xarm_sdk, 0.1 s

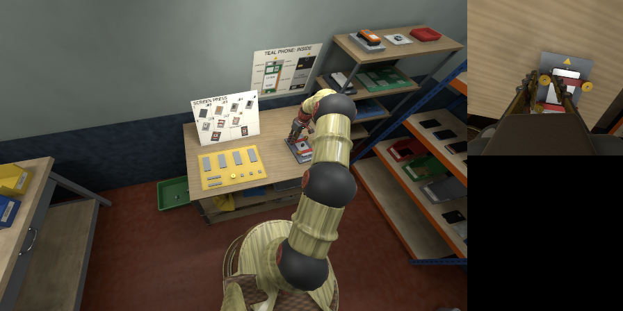R 693 -283 66, 0 0 -100, 42 -91 0, 34. Base. Camera 50 180 966, 53 -6 -85, -11 -99 0
arm.set_servo_cartesian([692.6, -283.3, 66.1, -179.8, 0.1, 24.7])
arm.set_gripper_position(219)
base.move(0.0, 0.0, 0.0)

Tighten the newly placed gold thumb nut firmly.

arm.set_servo_cartesian([692.9, -283.1, 65.9, -180.1, -0.2, 54.7])
base.move(0.2, 0.0, 0.0)
